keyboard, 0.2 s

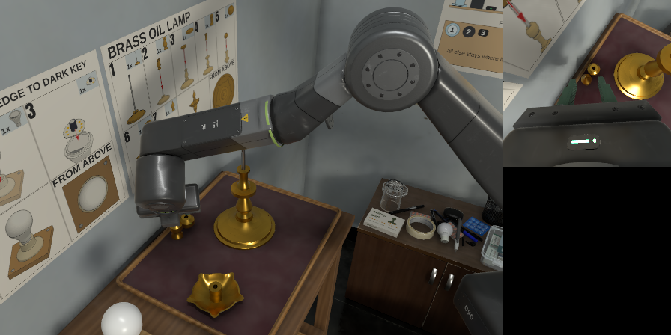R -161 588 652, -8 79 61, 99 -1 14, 41. Camera 693, 0 59 81, 100 0 0

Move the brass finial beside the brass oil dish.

> a3 f9 w4
